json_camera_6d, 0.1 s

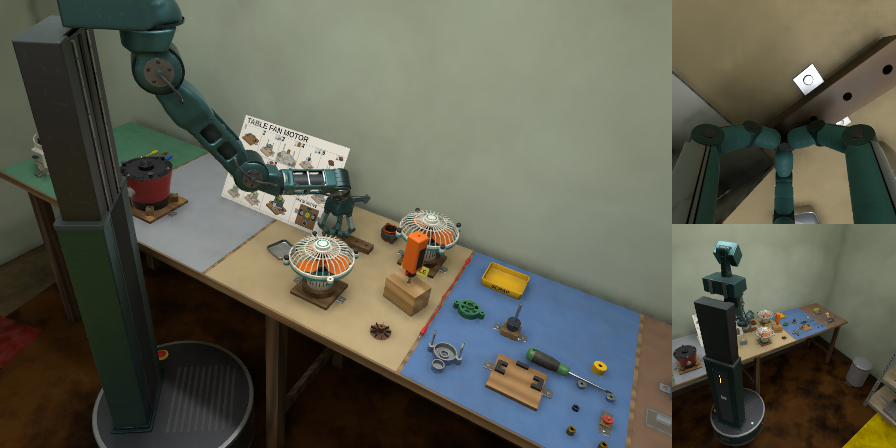R 3 31 1610, -7 82 56, -18 54 -82, 10, tips 0 -13 137, 12 7 137, -12 7 137. Base. Camera 1747, 7 -82 -56
{"arm": {"position": [0.003, 0.031, 1.610], "rotation": [0.982, 0.159, -0.106, -0.177, 0.544, -0.820], "gripper": 0.010, "thumb": [0.000, -0.013, 0.137], "index": [0.012, 0.007, 0.137], "middle": [-0.012, 0.007, 0.137]}, "base": [0.000, 0.000, 0.000]}

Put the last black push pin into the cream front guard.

{"arm": {"position": [0.003, 0.030, 1.609], "rotation": [0.982, 0.160, -0.106, -0.177, 0.543, -0.821], "gripper": 0.000, "thumb": [0.000, -0.009, 0.133], "index": [0.003, 0.002, 0.130], "middle": [-0.005, 0.003, 0.131]}, "base": [0.000, 0.000, 0.000]}
